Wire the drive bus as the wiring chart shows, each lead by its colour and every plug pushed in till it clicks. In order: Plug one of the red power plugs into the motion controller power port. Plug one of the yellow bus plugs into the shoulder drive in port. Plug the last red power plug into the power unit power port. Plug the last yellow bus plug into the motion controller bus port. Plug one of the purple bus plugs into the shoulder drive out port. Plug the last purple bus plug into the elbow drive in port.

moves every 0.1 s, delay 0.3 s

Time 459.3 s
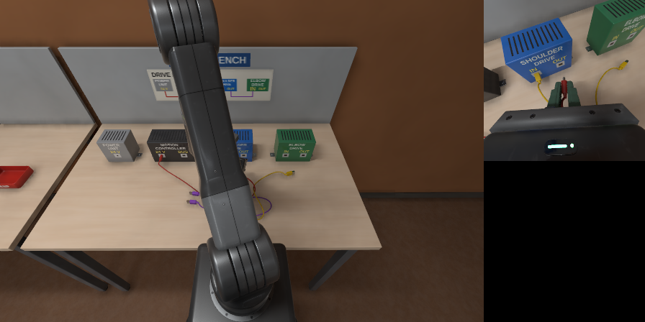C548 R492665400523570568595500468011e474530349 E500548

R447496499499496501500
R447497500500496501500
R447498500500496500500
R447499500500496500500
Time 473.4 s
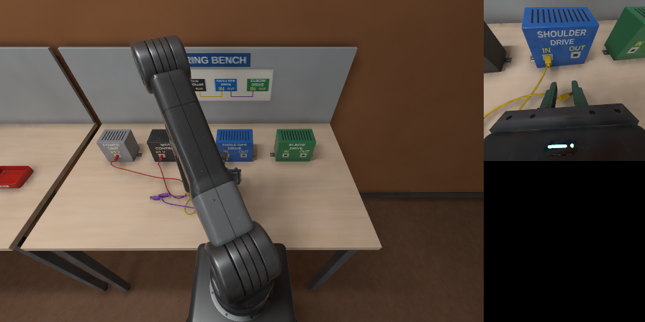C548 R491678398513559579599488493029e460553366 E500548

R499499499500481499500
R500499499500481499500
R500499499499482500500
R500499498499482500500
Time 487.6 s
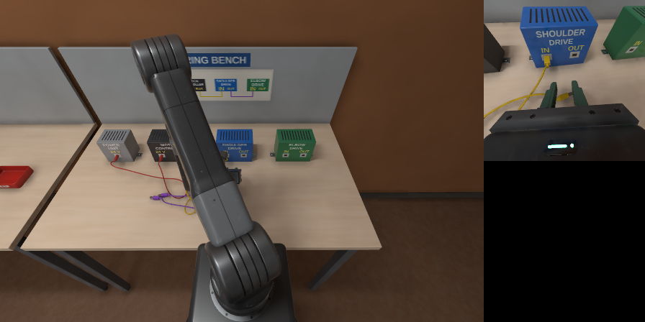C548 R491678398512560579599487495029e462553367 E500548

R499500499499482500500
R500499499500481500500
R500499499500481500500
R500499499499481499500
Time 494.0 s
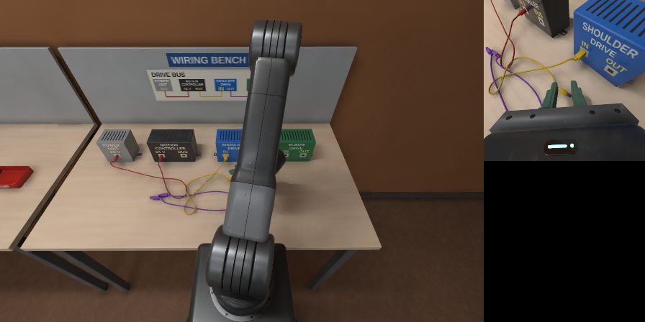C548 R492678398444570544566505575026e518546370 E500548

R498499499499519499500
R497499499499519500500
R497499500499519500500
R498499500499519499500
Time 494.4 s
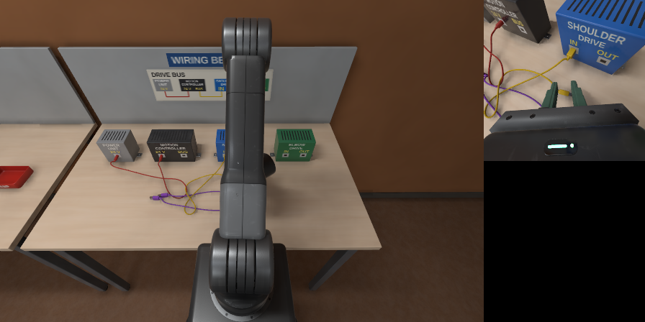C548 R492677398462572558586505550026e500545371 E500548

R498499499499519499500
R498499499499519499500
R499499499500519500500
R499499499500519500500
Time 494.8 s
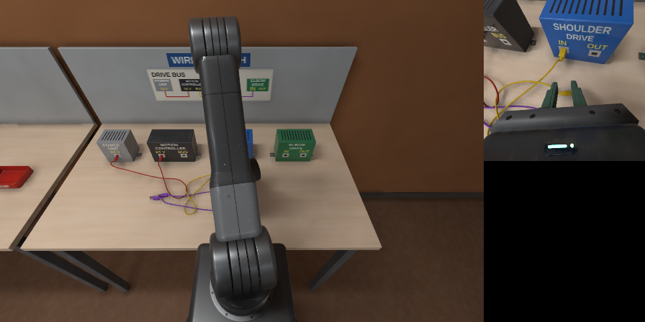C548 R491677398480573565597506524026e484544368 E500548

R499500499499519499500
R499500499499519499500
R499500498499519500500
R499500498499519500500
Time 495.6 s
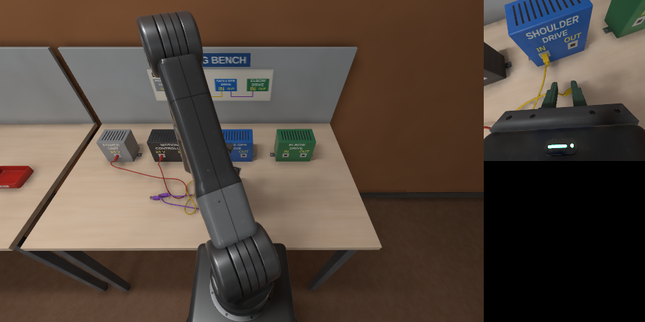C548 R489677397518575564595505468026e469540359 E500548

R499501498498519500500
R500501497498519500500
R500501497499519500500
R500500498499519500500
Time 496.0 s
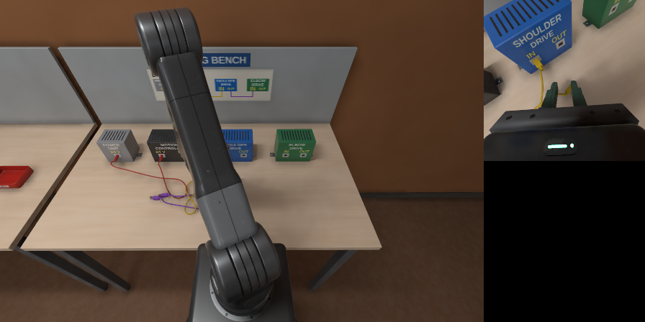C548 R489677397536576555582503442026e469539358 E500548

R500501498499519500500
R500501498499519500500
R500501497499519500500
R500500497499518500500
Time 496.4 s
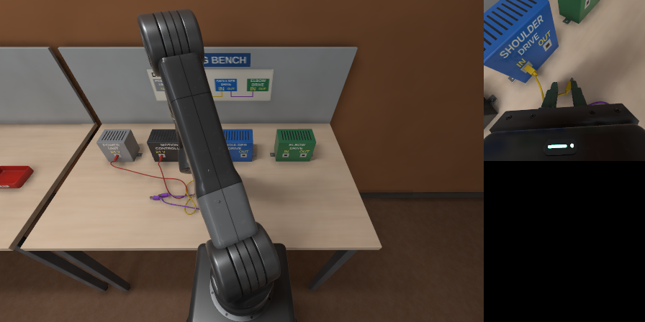C548 R488678396550576541562502421026e470540359 E500548

R500500498499516500500
R500501498499514500500
R500501498500510500500
R500500499500506500500
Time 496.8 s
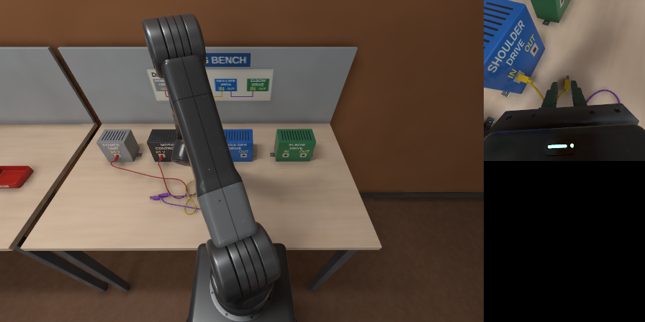C548 R488678396559576525539501408026e470542362 E500548

R500499499500503500500
hold
hold
hold
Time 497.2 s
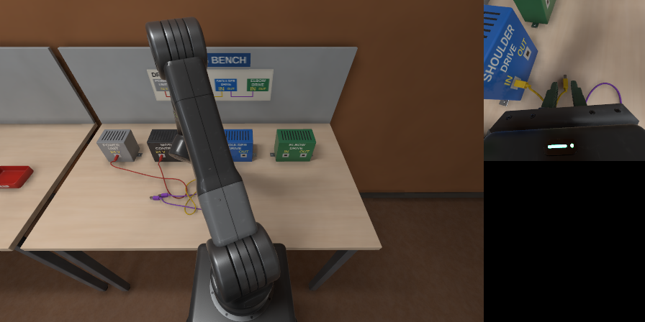C548 R487679395562576518528500404026e470544363 E500548

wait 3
R502499499
hold
R502499500
hold
hold
R501502499
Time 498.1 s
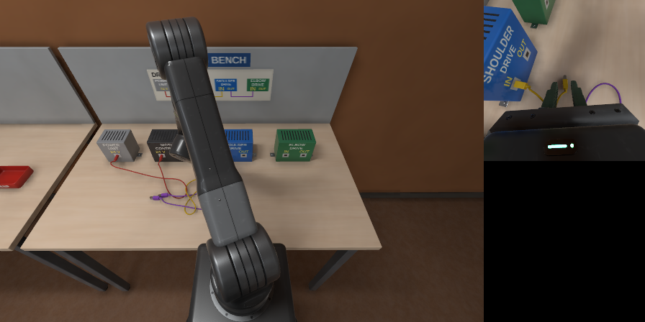C548 R488679395562576518528500404026e471544363 E500548

R502506499
R504510500
R506513500
R506515501
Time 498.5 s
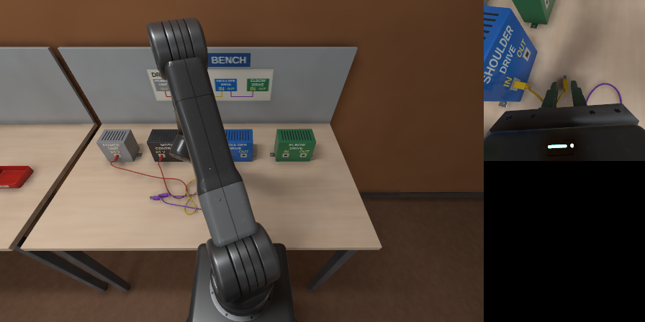C548 R488680395562576518528500404026e471545364 E500548

R506516501
R505514500
R504510500
R503506500
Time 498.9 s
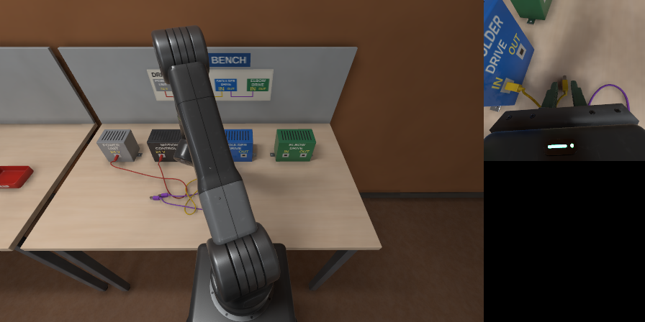C548 R491687396562576518528500404026e470550369 E500548

R502504500
R501502499
hold
hold
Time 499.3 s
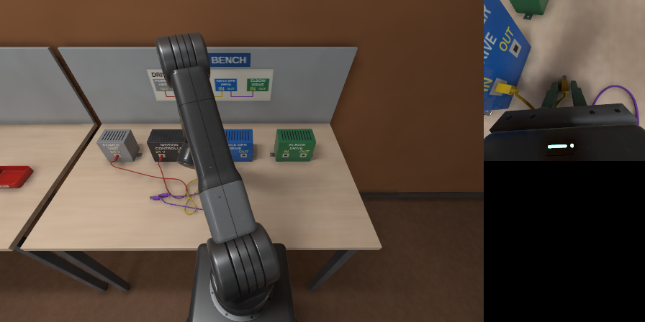C548 R492690396562576518528500404026e470553371 E500548

R501499499500500501474
hold
hold
hold
hold
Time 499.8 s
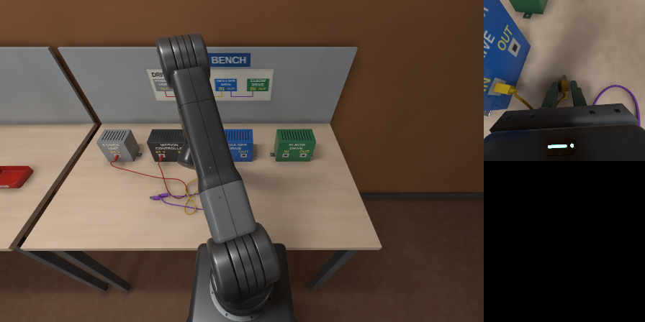C548 R492690396561577518528500404026e471553371 E500548

hold
hold
hold
R500496499
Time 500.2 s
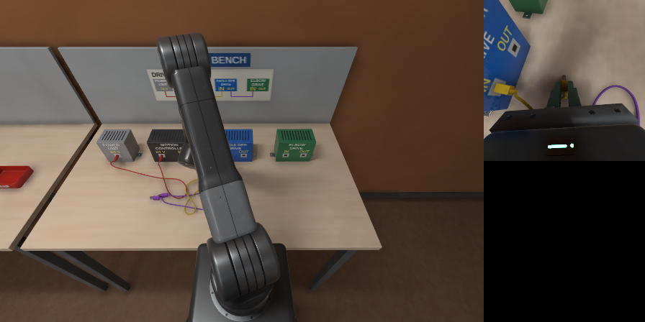C548 R492690396561577518528500404012e471553371 E500548

R500492499
R498486499502498500500
R495481500504497500500
R491477500507494500500
R488475499509492500500
R485475499511490501500
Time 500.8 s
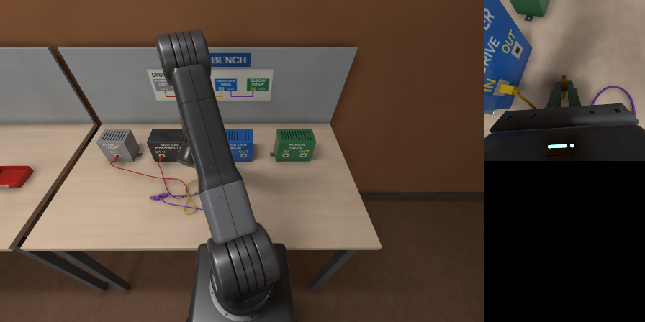C548 R491686396561577521530502405012e470548367 E500548

R483476500513489503500
R483477501513488504500
R484478501513488504500
R483480501513488505500
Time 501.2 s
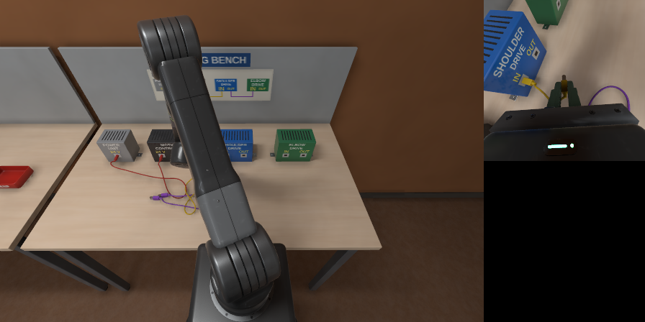C548 R485676396556573539542516411012e466539357 E500548

R482482501513488506500
R482484501512488507500
R481484502511488508500
R481485502511488510500
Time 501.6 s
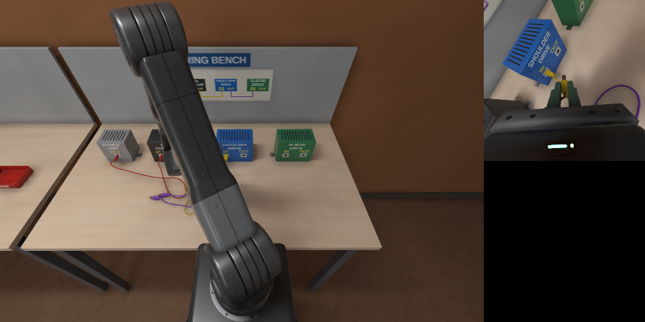C548 R477667397541567562555536424012e462534348 E500548

R481486503510489511500
R481487503509489511500
R481488503509489512500
R481492504508490513500
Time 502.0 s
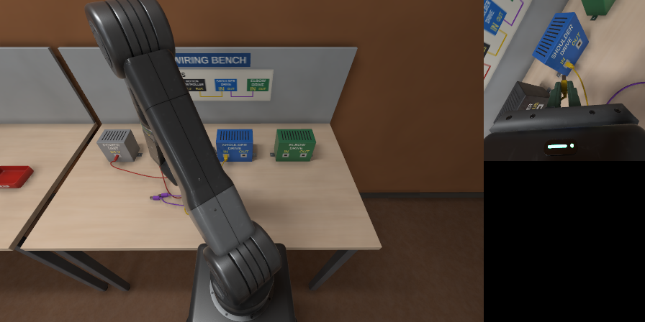C548 R469660399520560578561555442012e459531342 E500548

R481496505508490514500
R480501505507490514500
R478504505506490515500
R479506505505490516500
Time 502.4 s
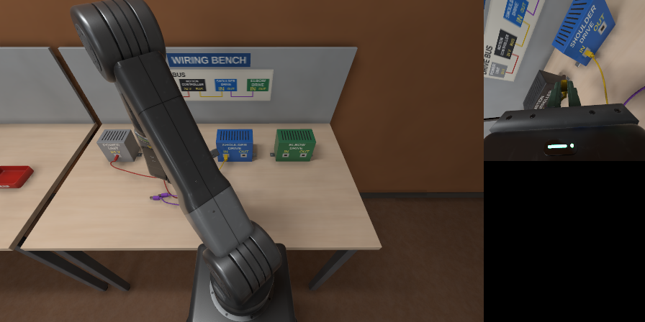C548 R460656401497551586557572459012e455534342 E500548

R480507505504490516500
R481509505503491516500
R482512505502491516500
R484515505502491516500
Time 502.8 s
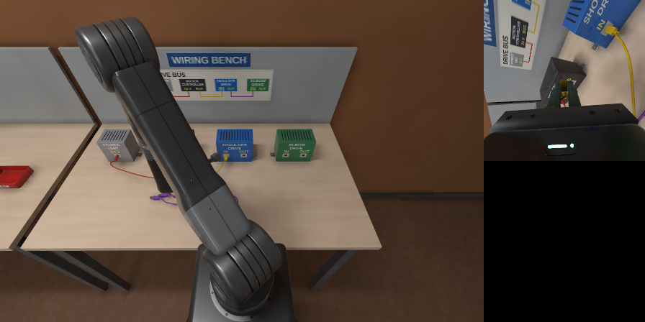C548 R451658403474541587544586473012e449544350 E500548

R485516505501491517500
R487518505500492517500
R488519504500492516500
R490519504500493514500
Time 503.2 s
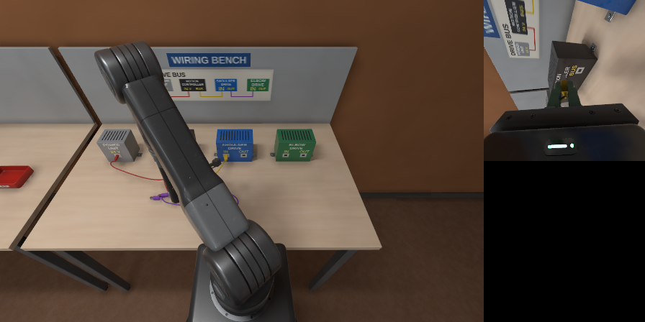C548 R442664405454530583525595480012e446559362 E500548

R493518505500495511500
R495517505500496507500
R498514504500498504500
R500510503
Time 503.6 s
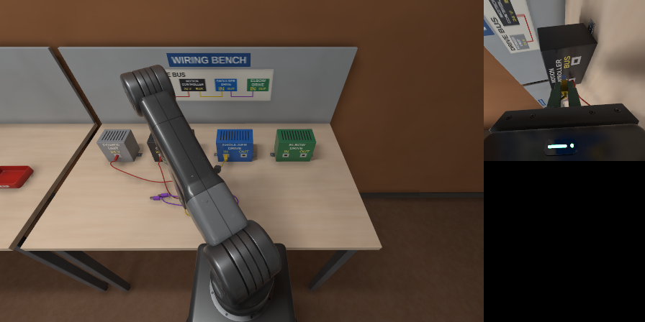C548 R437673408439519577505598481012e447575372 E500548

R500506501
hold
hold
R501499500
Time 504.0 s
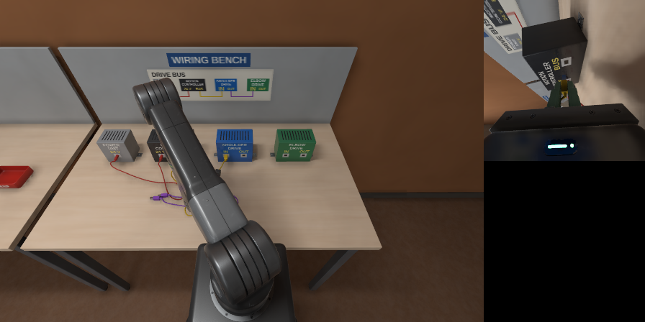C548 R436679410436515576501598481012e448582375 E500548

hold
hold
hold
hold
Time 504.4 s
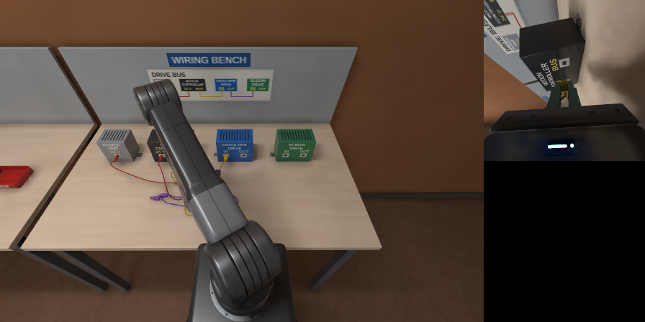C548 R436679410437515576501598481012e448582375 E500548

hold
R502500500
R502500502500499500500
R502500503
R503500504
R503501503
R503501503
R503501504500499501500
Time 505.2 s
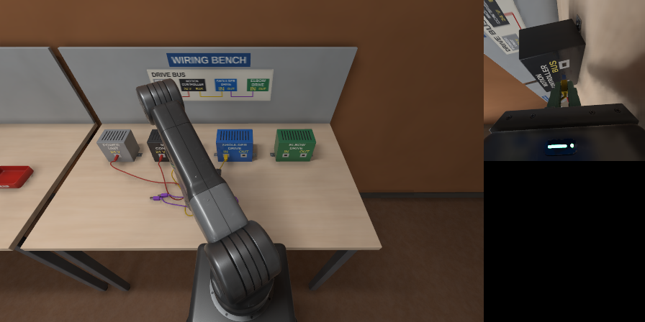C548 R436679411436516575501598481012e450582377 E500548

R502501504
R502501504
R501500504
R501500504
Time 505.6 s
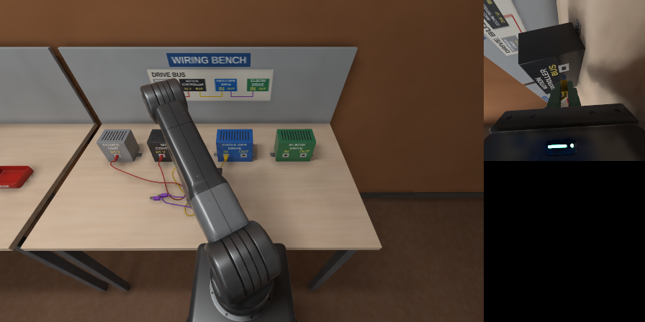C548 R437680413435515575501598480012e452583378 E500548

R501500504
R501500504
R501500504
R501500504
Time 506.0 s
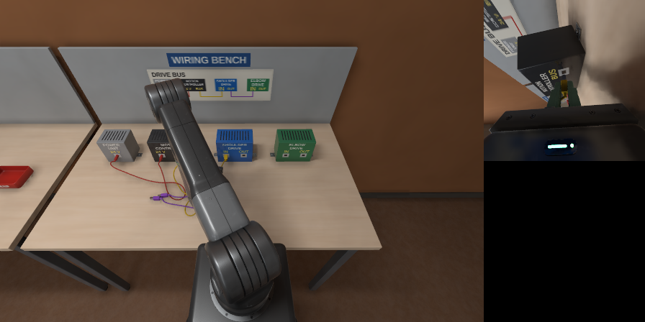C548 R437681415435515575501598480012e453583379 E500548

R501500504
R501500503
R501500504
R501500505
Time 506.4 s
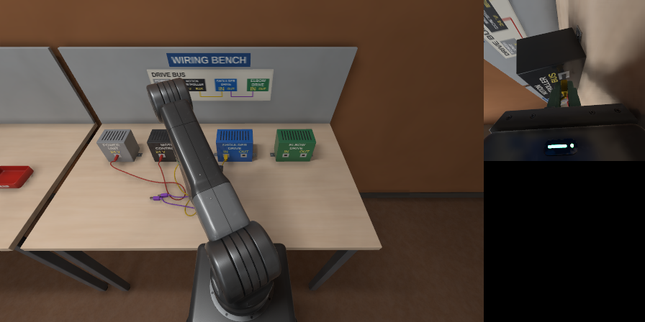C548 R437681417435515575501598481012e454583380 E500548

R501501506
R500501507
R501499499500500500500
R501499498500501500500
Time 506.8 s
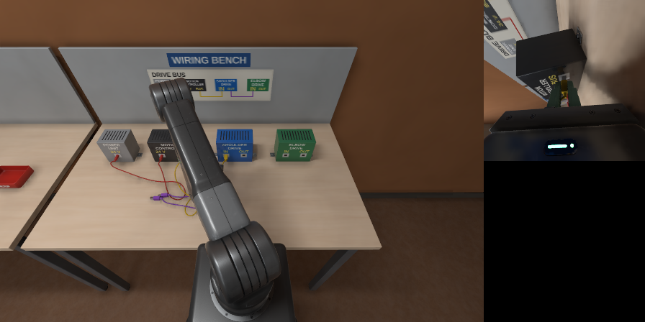C548 R437681419434515574500598481012e456583381 E500548

hold
hold
hold
hold
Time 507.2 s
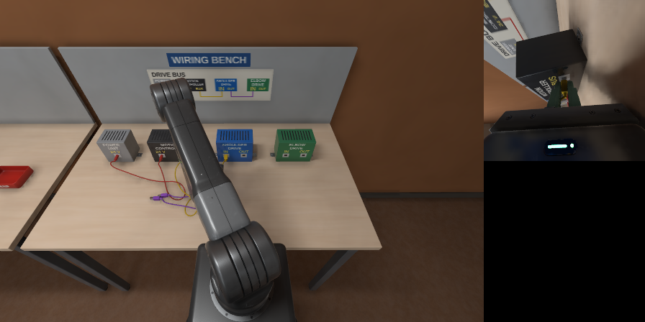C548 R437681418435515574500598481012e455583380 E500548

R501499499500500500520
hold
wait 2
R501499499500501499500
R501499499500500498500
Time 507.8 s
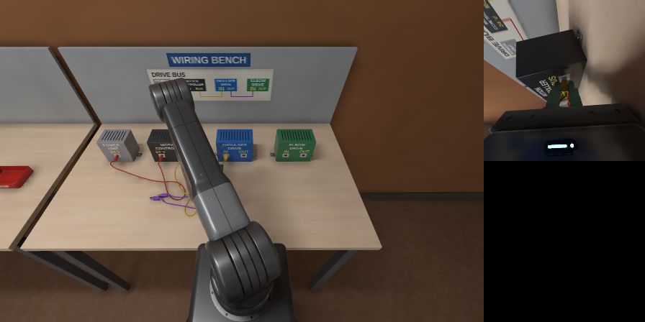C548 R437681418435515574500598481032e455583380 E500548

R501499498500499496500
R502499498500498492500
R502499497501497488500
R502499497501496484500
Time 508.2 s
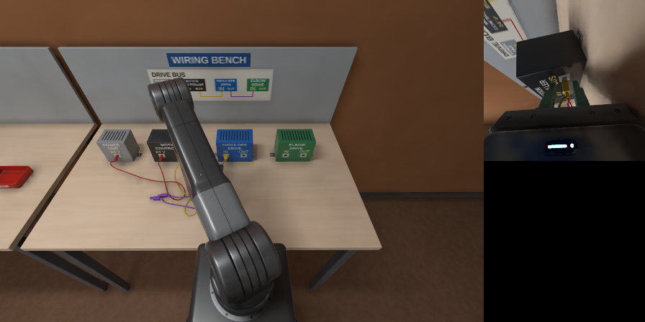C548 R437682418435516574503598481032e455582380 E500548

R502499497501496482500
R501499497501496482500
R500499498501496482500
R500499499501497481500
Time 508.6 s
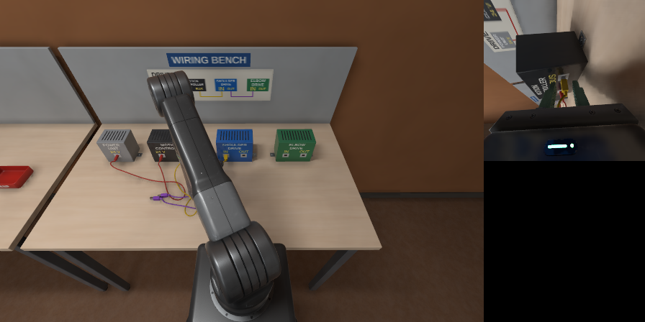C548 R438681418436528572523596482032e457574377 E500548

R500499499501497481500
R500499499501497482500
R500499499501497482500
R500499499501497481500
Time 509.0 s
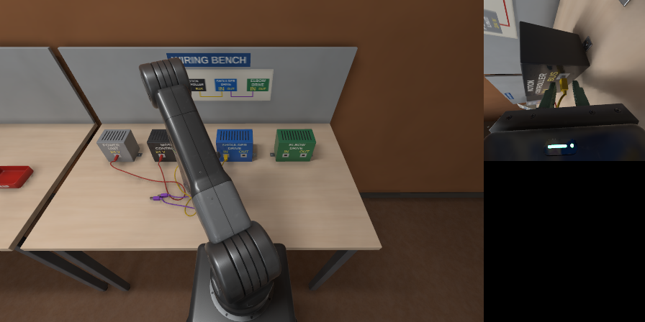C548 R438682417443544569549586486032e455564371 E500548

R499499499501497481500
R500500499501498481500
R500499499502498481500
R500499499502498481500
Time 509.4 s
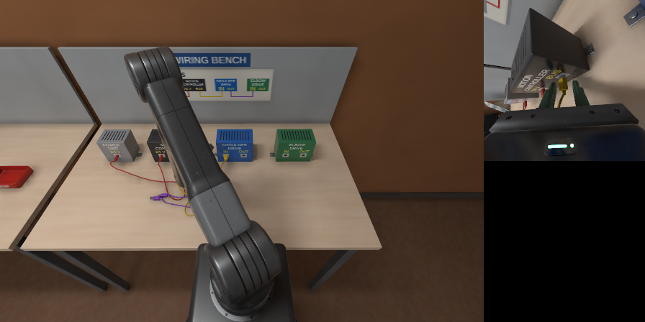C548 R437682417454557567572569491032e453556364 E500548

R500499499502498481500
R500500500501498481500
R500500500501498481500
R500500500502498481500
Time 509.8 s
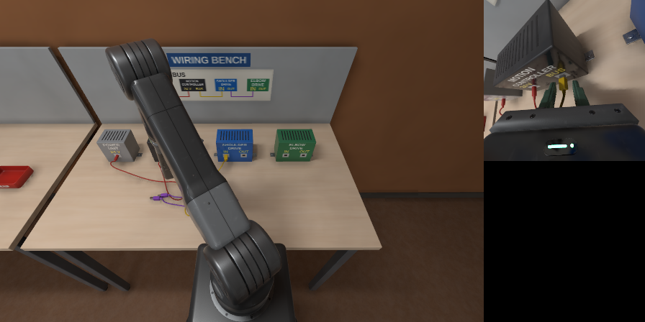C548 R437682417469566568589546495032e450551358 E500548

R500500500502498482500
R500501500501499484500
R501501500501499486500
R501501500501499489500
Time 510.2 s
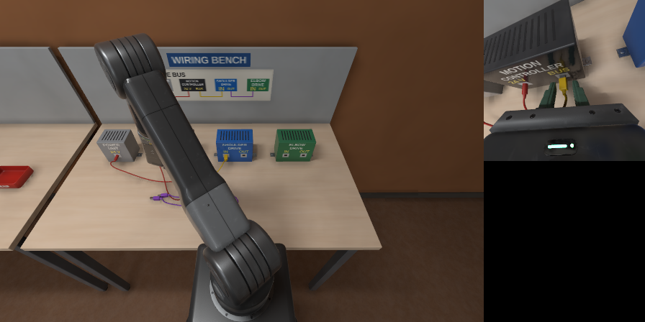C548 R437682418487571570598520499032e449549355 E500548

R502500499500499493500
R502499499500500497500
hold
hold
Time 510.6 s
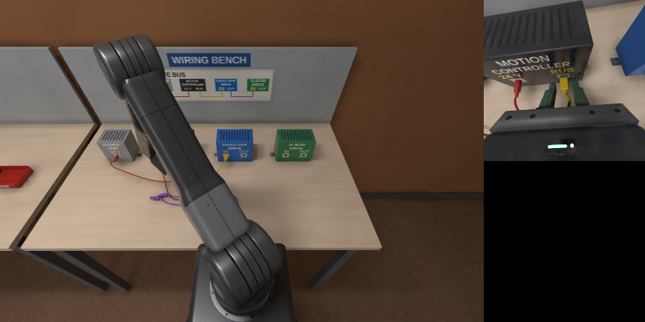C548 R436683418499571571600501500032e449549356 E500548

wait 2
R500498499
R500497499501499501500
R500497500501499501468
R501498499
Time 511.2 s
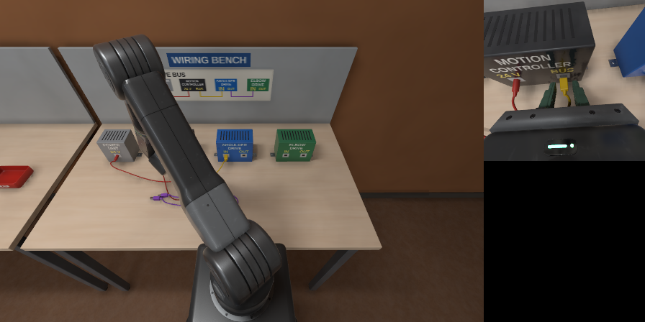C548 R436683418500571570600500500032e449549355 E500548

hold
hold
hold
hold
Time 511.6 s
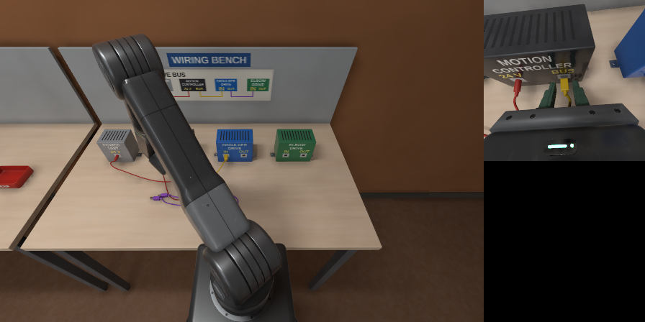C548 R436682418499570571600500501028e449549355 E500548

R501499500501500500500
R501500500503500500500
R501500500506500500500
R501500501508500500500
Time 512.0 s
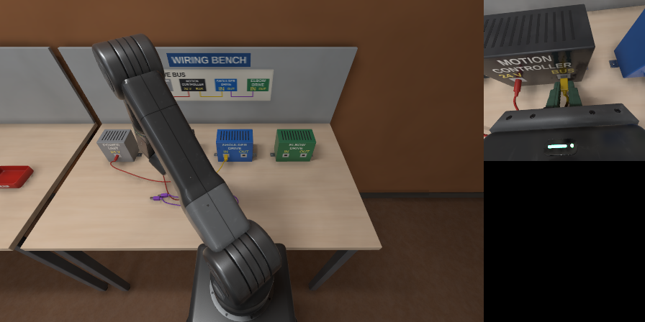C548 R436682418499570571600500501014e448549355 E500548

R501500502507500500500
R501499503
R500499505
R500499507
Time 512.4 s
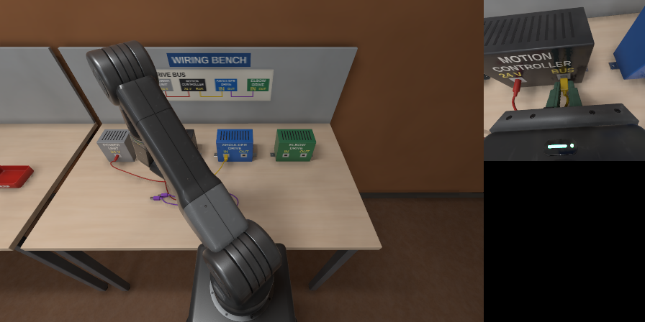C548 R436683418499563577600500501014e444553355 E500548

R501499507
R501499508
R501499508
R501499508
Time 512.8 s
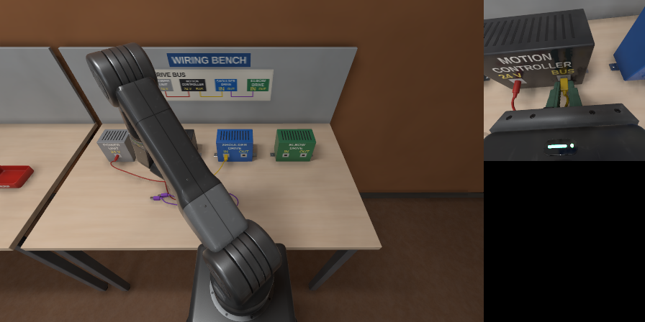C548 R436683420499563577600500501014e444553356 E500548

R500499510
R501499500501500500500
hold
hold
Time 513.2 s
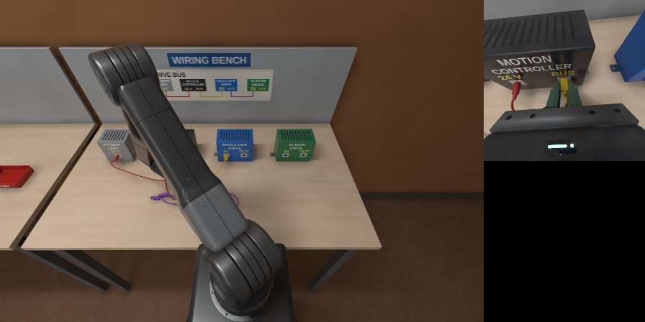C548 R436682421499564577600500501014e445553357 E500548

R501499501
hold
hold
R501499499500500500500
hold
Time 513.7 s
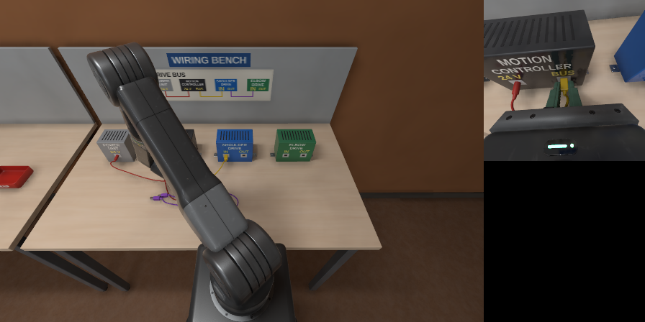C548 R436683420499563577600500501014e444553355 E500548

hold
hold
R501499499500500500515
R501499499500500500514
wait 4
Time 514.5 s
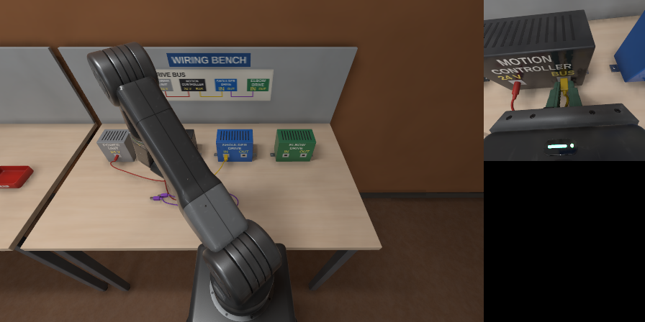C548 R436683420499564577600500501030e444553355 E500548

hold
R500496498501500500500
R500492495502500500500
R500487492501499500500
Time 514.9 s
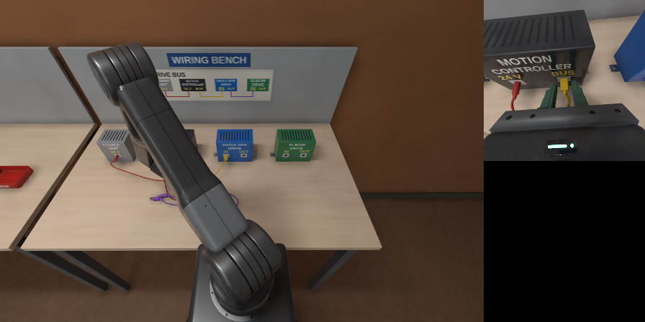C548 R436683419499564577600500501028e444553355 E500548

R500485489500496500494
R500485487500492500500
R499488487500488500500
R498491488500485499500
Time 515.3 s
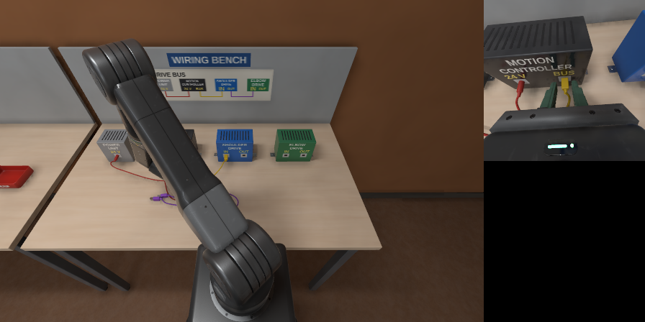C548 R436678417497563578600500504028e445549352 E500548

R498494488500482499500
R497496486499481499500
R497497485499481499500
R496497484500481499500
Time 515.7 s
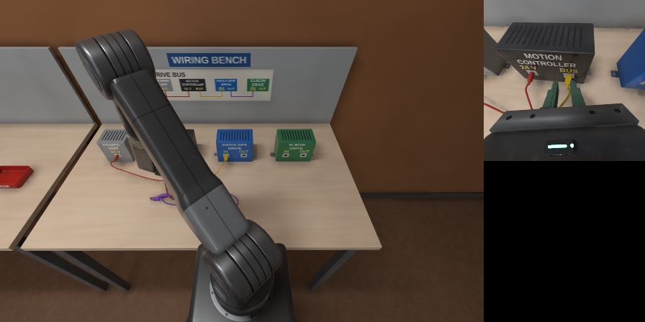C548 R435674412481563575597499526022e447545349 E500548

R496498483500481500500
R495498482500481500500
R496499481500481499500
R496500481499481499500
